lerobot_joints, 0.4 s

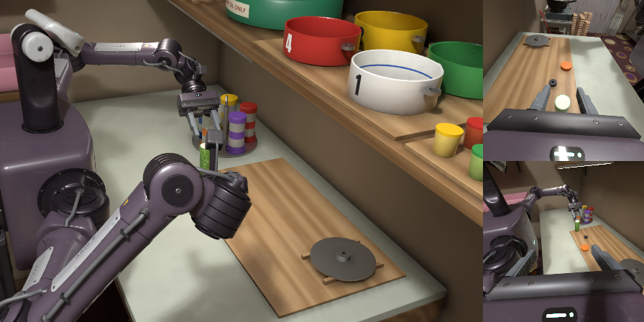R joints 88 118 -41 116 -78 87 -123, 254 -321 327, 21 91 -36, 98 -22 0, 110. L joints 120 67 -113 101 -43 59 -120, 483 157 149, -7 -86 -51, -100 8 0, 52. Torso joints 528. Base. Camera -54 -1059 827, 41 77 -50, 90 -44 5
{"right_j1.pos": 87.7, "right_j2.pos": 118.4, "right_j3.pos": -40.6, "right_j4.pos": 115.6, "right_j5.pos": -77.7, "right_j6.pos": 87.1, "right_j7.pos": -123.0, "right_grip.pos": 100, "left_j1.pos": 119.8, "left_j2.pos": 66.8, "left_j3.pos": -113.0, "left_j4.pos": 101.4, "left_j5.pos": -43.1, "left_j6.pos": 58.6, "left_j7.pos": -120.5, "left_grip.pos": 47, "t1.pos": 527.8, "forward.pos": 0.0, "left.pos": 0.0, "turn_left.pos": 0.0}

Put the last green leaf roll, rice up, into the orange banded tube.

{"right_j1.pos": 87.7, "right_j2.pos": 118.5, "right_j3.pos": -40.5, "right_j4.pos": 115.6, "right_j5.pos": -77.7, "right_j6.pos": 87.2, "right_j7.pos": -123.1, "right_grip.pos": 100, "left_j1.pos": 115.0, "left_j2.pos": 65.5, "left_j3.pos": -114.2, "left_j4.pos": 97.5, "left_j5.pos": -38.7, "left_j6.pos": 65.5, "left_j7.pos": -125.3, "left_grip.pos": 47, "t1.pos": 527.9, "forward.pos": 0.0, "left.pos": -0.1, "turn_left.pos": 0.0}
